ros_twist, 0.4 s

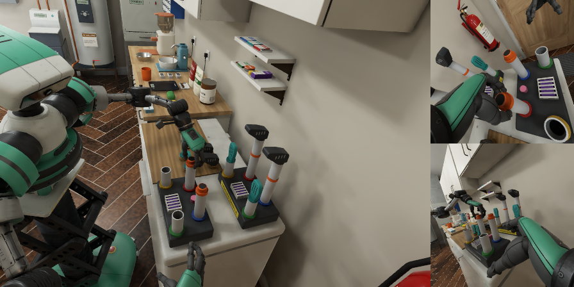R 516 -286 178, -35 82 -45, 71 55 45, 96, tips 15 -12 123, 21 106 124, 4 106 125, -13 107 122, -28 104 102. L 520 97 214, 0 0 -100, -77 64 0, 42, tips 15 -16 125, 24 -73 126, 6 -74 125, -11 -43 56, -22 -42 51. Base. Camera 551 -627 857, 6 80 -60, 99 2 12

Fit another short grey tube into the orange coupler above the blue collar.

right_twist: {linear: {x: 0.000, y: 0.000, z: 0.000}, angular: {x: 0.00, y: 0.00, z: 0.00}}
right_gripper: {position: 0.096}
right_thumb: {thumb_x: 0.000, thumb_y: 0.000, thumb_z: 0.000}
right_index: {index_x: 0.000, index_y: 0.000, index_z: 0.000}
right_middle: {middle_x: 0.000, middle_y: 0.000, middle_z: 0.000}
right_ring: {ring_x: 0.000, ring_y: 0.000, ring_z: 0.000}
right_little: {little_x: 0.000, little_y: 0.000, little_z: 0.000}
left_twist: {linear: {x: -0.002, y: 0.009, z: 0.070}, angular: {x: 0.00, y: 0.00, z: 0.00}}
left_gripper: {position: 0.064}
left_thumb: {thumb_x: 0.000, thumb_y: 0.020, thumb_z: 0.000}
left_index: {index_x: -0.003, index_y: -0.028, index_z: 0.000}
left_middle: {middle_x: 0.000, middle_y: -0.028, middle_z: 0.000}
left_ring: {ring_x: 0.001, ring_y: 0.005, ring_z: 0.016}
left_little: {little_x: 0.000, little_y: 0.005, little_z: 0.012}
cmd_vel: {linear: {x: 0.000, y: 0.000}, angular: {z: 0.000}}
